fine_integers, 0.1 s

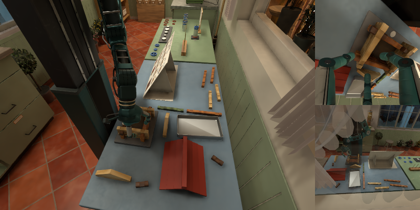R 122 -84 111, 5 22 -97, 1 98 22, 70, tips 0 -44 153, 37 22 152, -37 21 152. Base. Camera 302 -478 666, -14 69 -71, 98 17 -3
12224,-8436,11055,202,30730,3370,6999,0,-4429,15271,3735,2157,15250,-3677,2123,15243,0,0,0

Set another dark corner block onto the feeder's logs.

17833,-10202,12137,1490,28984,5413,7537,0,-4531,15272,4036,2322,15249,-3986,2293,15243,-16,1,3
